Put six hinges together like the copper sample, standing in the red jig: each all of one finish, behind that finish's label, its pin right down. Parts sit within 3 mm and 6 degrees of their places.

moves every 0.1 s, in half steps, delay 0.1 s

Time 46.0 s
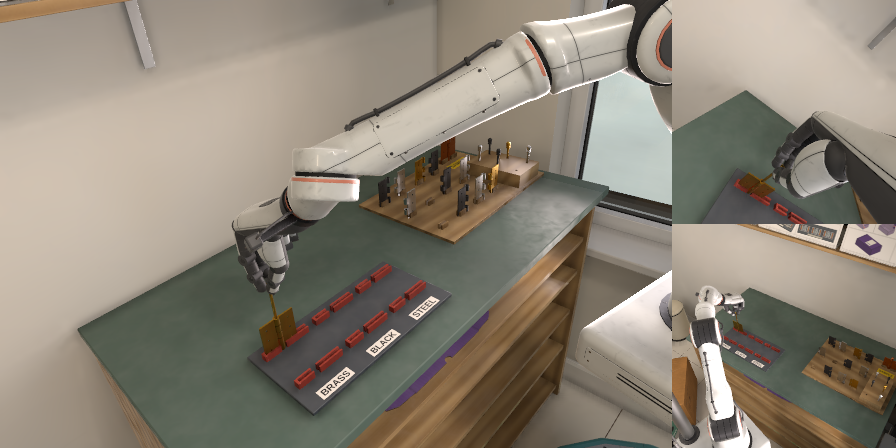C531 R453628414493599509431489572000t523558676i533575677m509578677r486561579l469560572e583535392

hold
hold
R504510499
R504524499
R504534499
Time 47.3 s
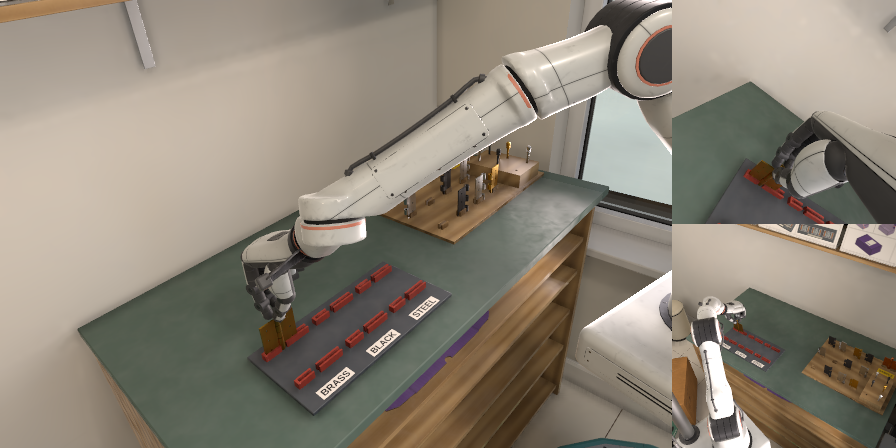C531 R454644414492599509431488572000t523558676i533575677m509578678r486561579l469560572e579539391

hold
R502500500
hold
Rt500512496
Rt500506498i499498499m500497498r500499502l501499502
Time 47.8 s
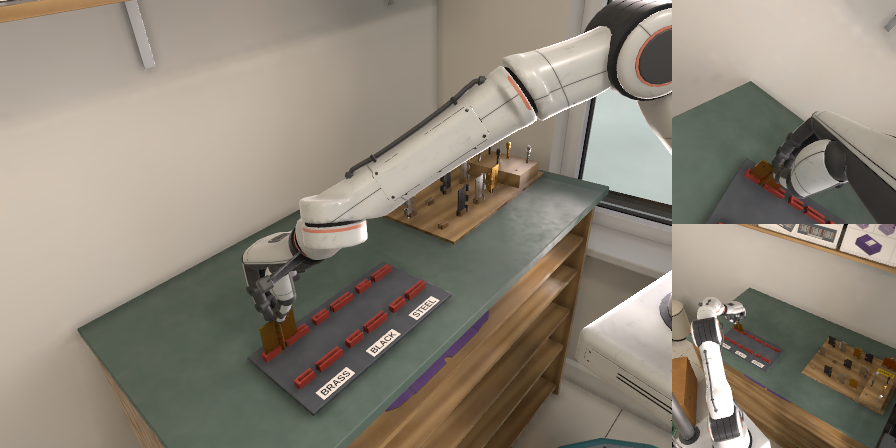C531 R454645414492599509431488572000t523558675i533575677m509578677r486561579l469560572e579539391

Rt499495500i500507500m500505500r500498506l501497507
R502498500t499487501i501513501m500510500r500495510l502495509
Rt498486502i501513501m500510501r500497511l501497509
Rt499490501i500511500m500508501
R502494500i499504500m500502500r500500503
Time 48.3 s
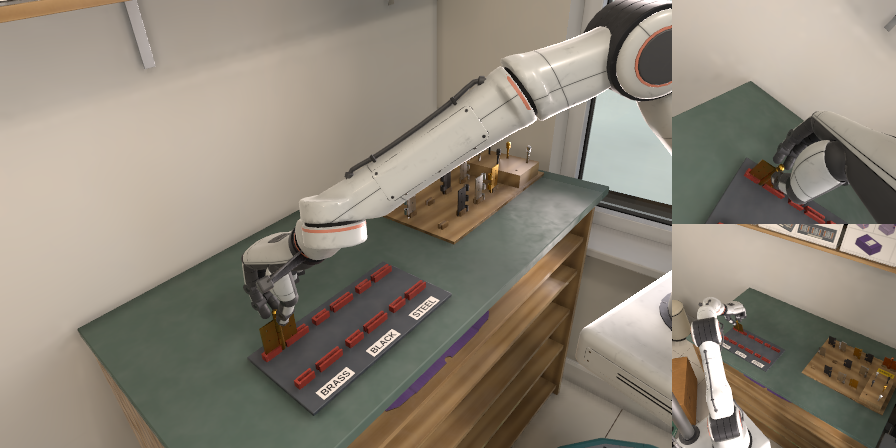C531 R454645414492599509431488572018t522547676i534586678m509587678r486557589l470555581e579539391

R502482499i499500500r500500502l500500502
R504470501m500499500
R508466508
R514470520
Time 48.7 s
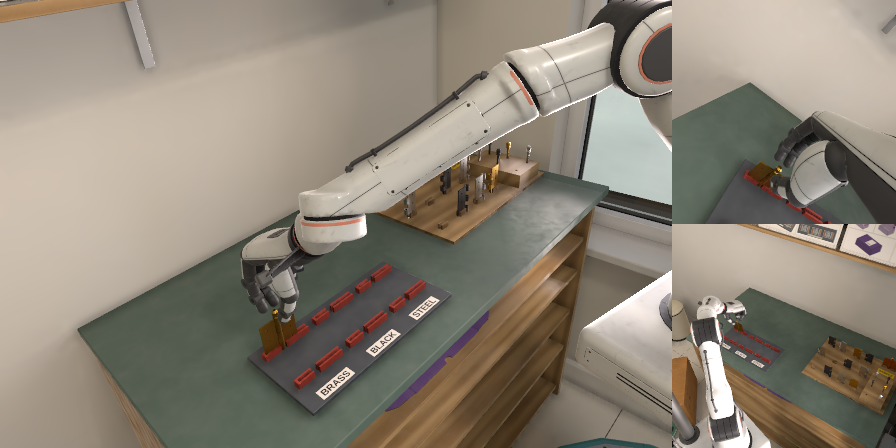C531 R454642414492599509431488572024t521544677i533589678m509589678r486557593l469555584e580538392

R525480539
R536492561
R546498580498500500500
R554498590
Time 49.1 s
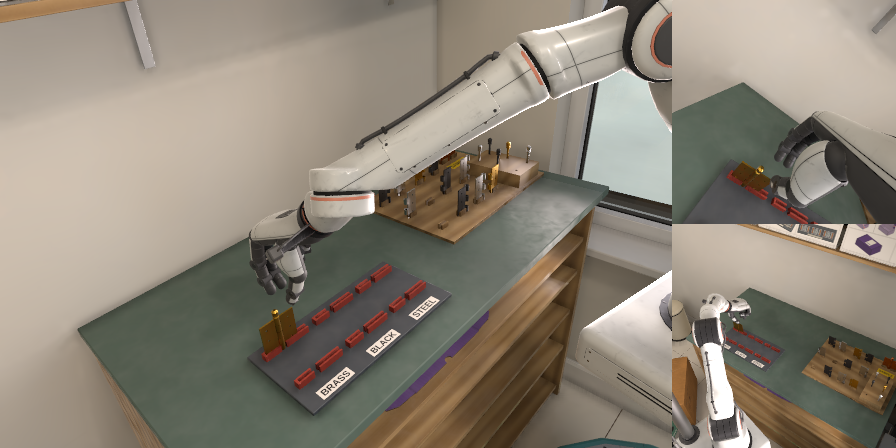C531 R458638423492599509431488572024t521544677i533589678m509589678r486557594l469555585e585534395

R555498592
R555498592500500498500
R555498592
R555498592
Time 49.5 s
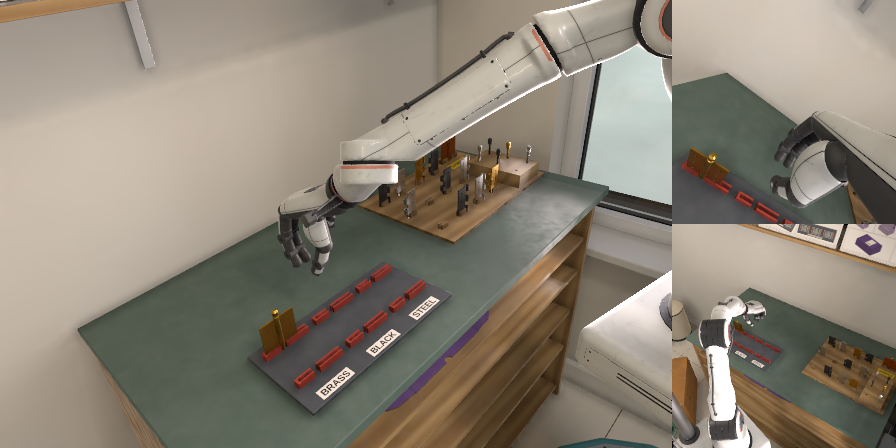C531 R470638443493599508431490571024t521544677i533589678m509589678r486557594l469555585e592530401

R557498593
R555498592
R555496592
R555498592499500498500
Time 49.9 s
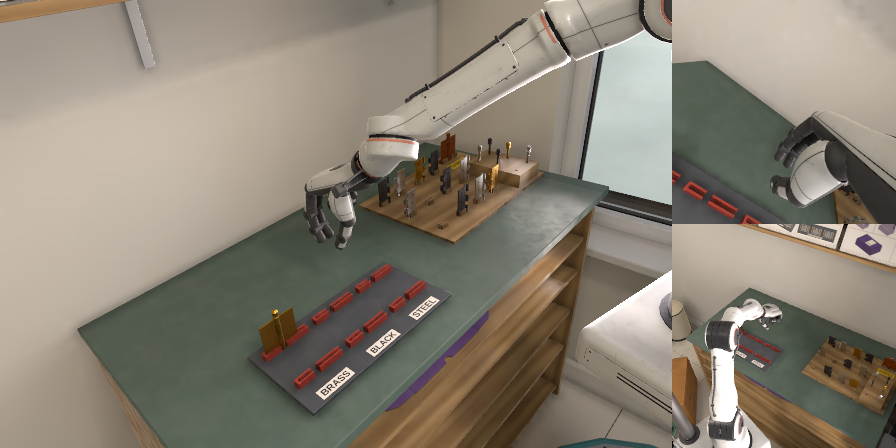C531 R481638464493599507431490571024t521544677i533589678m509589678r486557594l469555585e598528407

R555498592
R555496592
R557496593
R557496593
